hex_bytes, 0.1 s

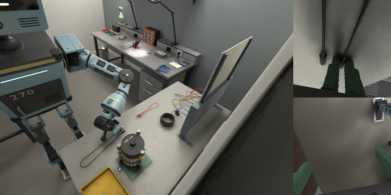R -921 846 296, 1 100 2, 72 -2 69, 110. L -121 797 557, 34 83 43, -78 0 62, 11. Base. Camera 1563, 6 66 75, 100 -9 0

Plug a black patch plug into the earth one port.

80080080080080080000077C7FC74180D845819FF2800800800
